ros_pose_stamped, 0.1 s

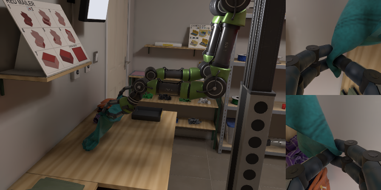R 641 -144 230, 92 0 -39, 39 0 92, 0, tips 0 -3 145, 12 7 148, -12 0 145. L 640 183 229, 92 0 -39, -39 0 -92, 0, tips 0 5 145, 12 -9 146, -12 -8 147. Base. Camera 262 1415 678, 15 -95 -27, -99 -17 4
right_pose: {position: {x: 0.6411, y: -0.1441, z: 0.2296}, orientation: {x: 0.589, y: 0.589, z: 0.392, w: 0.390}}
right_gripper: {position: 0.0000}
right_thumb: {thumb_x: 0.0000, thumb_y: -0.0035, thumb_z: 0.1453}
right_index: {index_x: 0.0115, index_y: 0.0070, index_z: 0.1482}
right_middle: {middle_x: -0.0115, middle_y: -0.0001, middle_z: 0.1446}
left_pose: {position: {x: 0.6404, y: 0.1834, z: 0.2293}, orientation: {x: -0.589, y: 0.589, z: -0.390, w: 0.392}}
left_gripper: {position: 0.0000}
left_thumb: {thumb_x: 0.0000, thumb_y: 0.0047, thumb_z: 0.1455}
left_index: {index_x: 0.0115, index_y: -0.0093, index_z: 0.1457}
left_middle: {middle_x: -0.0115, middle_y: -0.0080, middle_z: 0.1468}
base: {forward: 0.0000, left: 0.0000, turn_left: 0.000}

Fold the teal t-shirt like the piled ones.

right_pose: {position: {x: 0.6147, y: -0.1450, z: 0.2066}, orientation: {x: 0.593, y: 0.593, z: 0.386, w: 0.383}}
right_thumb: {thumb_x: 0.0000, thumb_y: 0.0189, thumb_z: 0.1323}
right_index: {index_x: 0.0115, index_y: -0.0149, index_z: 0.1370}
right_middle: {middle_x: -0.0115, middle_y: -0.0121, middle_z: 0.1383}
left_pose: {position: {x: 0.6149, y: 0.1837, z: 0.2063}, orientation: {x: -0.593, y: 0.593, z: -0.384, w: 0.386}}
left_thumb: {thumb_x: 0.0000, thumb_y: -0.0180, thumb_z: 0.1321}
left_index: {index_x: 0.0115, index_y: 0.0059, index_z: 0.1389}
left_middle: {middle_x: -0.0115, middle_y: 0.0114, middle_z: 0.1374}
base: {forward: 0.0000, left: 0.0001, turn_left: 0.000}
